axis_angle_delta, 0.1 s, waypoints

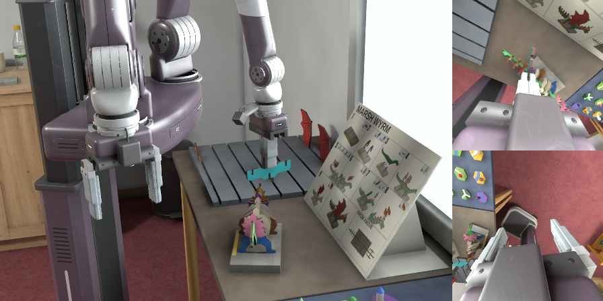R 166 -440 288, 0 0 -100, -71 -71 0, 94. L 314 80 161, 1 1 -100, 67 -74 0, 4. Base. Camera 553 -1306 719, -23 91 -35, 97 23 -4

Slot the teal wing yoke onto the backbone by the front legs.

right position: 0.0 0.0 0.0
left position: -0.3 -5.5 0.0; rotation: -0.03 0.02 -1.00 13.5; gripper: 0.0
base: 0.0 0.0 0.0
